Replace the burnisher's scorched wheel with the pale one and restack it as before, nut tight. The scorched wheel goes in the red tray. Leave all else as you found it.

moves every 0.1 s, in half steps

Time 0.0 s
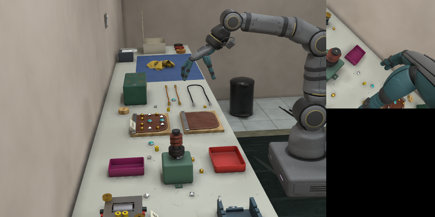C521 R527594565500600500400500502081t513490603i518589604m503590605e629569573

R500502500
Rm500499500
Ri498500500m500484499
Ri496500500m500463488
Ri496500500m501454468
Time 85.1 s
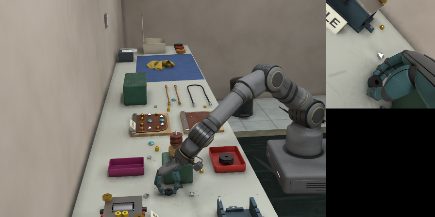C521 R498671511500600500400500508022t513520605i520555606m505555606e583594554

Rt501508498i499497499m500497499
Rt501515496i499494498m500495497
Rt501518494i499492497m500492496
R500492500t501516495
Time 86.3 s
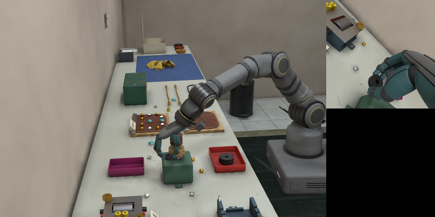C521 R499639516500600500400500501020t513522604i521554605m506555605e589585562

R518388556500476500500
R520394567500472500500
R524404579500466500500
R525436582500464500500
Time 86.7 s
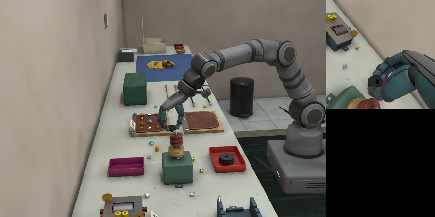C521 R503620527499600500401499483020t513522604i521554605m506555605e596578571

R523486577501466498500
R517526557501474498500
R510546536
R505540517500494500500t503517495i498492498m499490496
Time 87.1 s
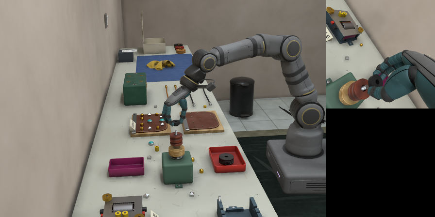C521 R506623537500600500405500469020t513522604i521554605m506555605e603574577

R500526504
hold
hold
hold
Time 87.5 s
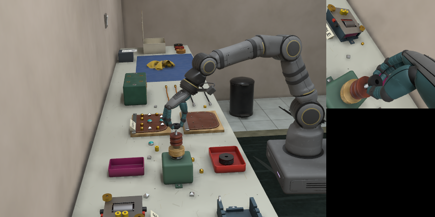C521 R506625537500600500405500469020t514522604i520554605m505554605e603574577

hold
R500508500
R498514499
R497518501t500517495m500492497
R499518502
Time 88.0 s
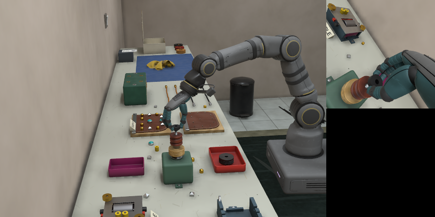C521 R506627537500600500405500469020t514522604i520554605m505554605e602575577

hold
hold
hold
R500506500
R500508500
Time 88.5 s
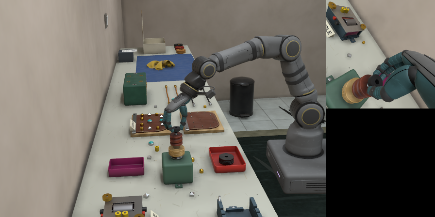C521 R506628537500600500405500469020t514522604i520554605m506554605e602575577

R500510500
R500508500500502500500
R500506500500512500500
R500504500500526500500
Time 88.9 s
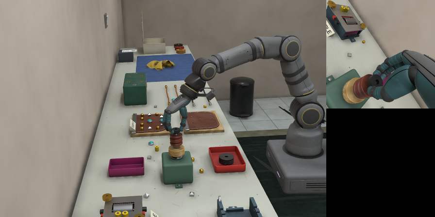C521 R506629537500600500404500471020t513522604i520554605m506555605e602575577

R499504502500538500500
R499504502500544500500
R499504502500546500500
R499504502500542500500
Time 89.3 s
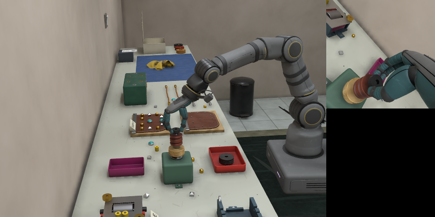C521 R506629537500600500400500495020t513522604i520554605m506555605e603575574

R499502502500530500500
hold
hold
hold
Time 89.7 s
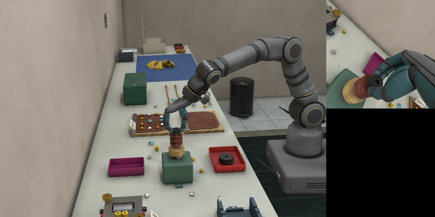C521 R506629537500600500400500508020t513522604i520554605m506555605e602575572

hold
Rt501509498i499496499m499495498
Rt500501500i500499500m500499500
Rt500499500i500501500m500501500
R505502504t500499500i500502500m500502500
R522502516t500498500i500502500m500502500
R538502531t500498500i500503500m500503500
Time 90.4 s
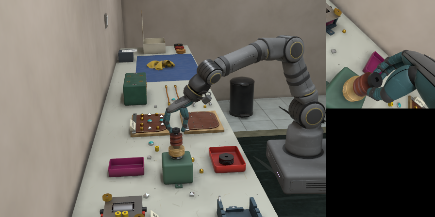C521 R507629538499600500400499508028t513520605i521561606m506559606e603574573

R544502536t500492500i499508499m500508499
R543504529i498504498m500509499
R540502508m500506500
R536502488i499496499
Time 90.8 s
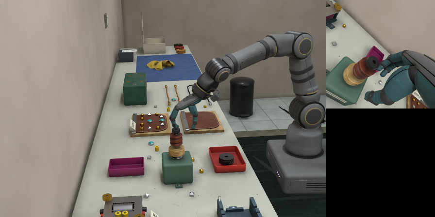C521 R514629542500600500400500508043t512513605i520570605m506567605e611572575

R529502468i499496500
R519502454i500496500
R504502444
R488504445
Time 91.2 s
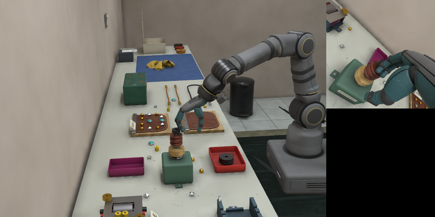C521 R517629535499600500400499509040t513512605i519565604m505563605e612571574

R474506456i501501501
R464508470i501501501
R462508493m501506502
R467506514m500507501
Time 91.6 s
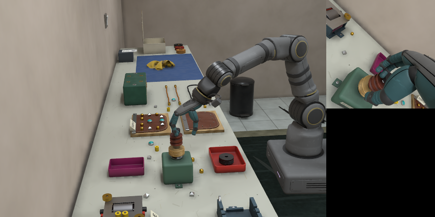C521 R512629530500600500400500508041t513512605i520566605m506565605e606574571

R476504532m500506501
R485502546m499504500
R496502558
R508502558
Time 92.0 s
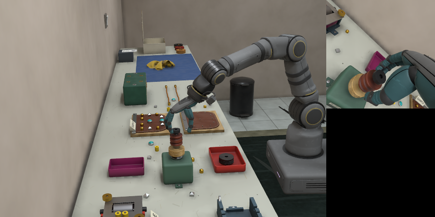C521 R510630537500600500400500507047t513512605i521570606m506572606e606574573

R519502547m498495500
R528502534i498493500m499496500
R533502510i498491500m500497500
R536502490i499490499
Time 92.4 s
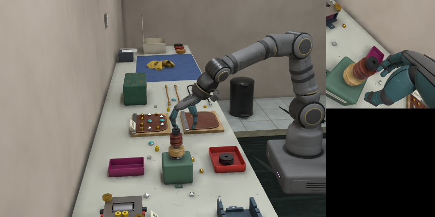C521 R514630543500600500400500508043t512512605i519568606m505567606e611572575

R529502468i500492499
R519502454
R505504446
R489504449i501503501
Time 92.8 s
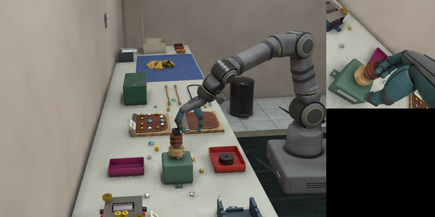C521 R517629535500600500400500509038t512512605i519562605m504563605e612572574

R474504454i501504501
R465508468
R462508493i500502500m502507501
R467506514m501508501
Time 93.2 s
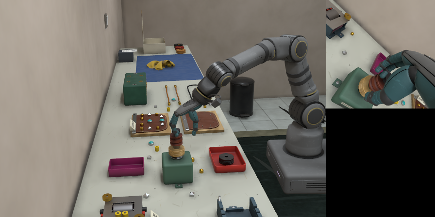C521 R512630530500600500400500508041t513512605i520566606m506565605e606574571

R477504534m501507501
R487502546
R498502557m499502500
R508502558
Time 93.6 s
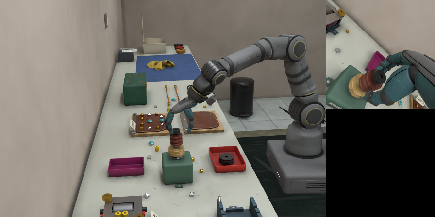C521 R510630537500600500400500507047t513512605i521571606m507572606e606574573

R519502547m498495500
R525502535i498493500m499496500
R533502510i498490500m499496500
R536502490i499490500
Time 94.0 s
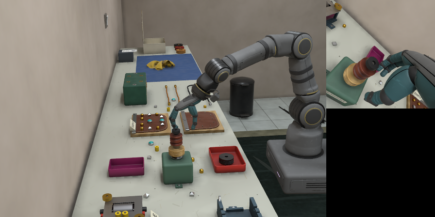C521 R514630542500600500400500508044t512512605i519569606m505567606e611572575

R531502469i500491499
R521502454
R505504446
R489502449i501503500
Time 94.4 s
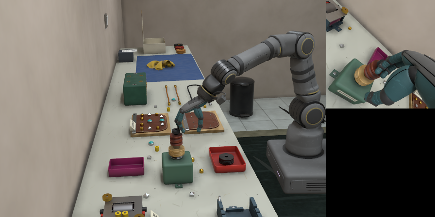C521 R517629535499600500400499509038t512512605i520562605m504563605e612572574

R474504454i500504501m501502500
R465506468i500504501m502506501e453514494
R464508493i500502500m502507501
R467506514m501508501
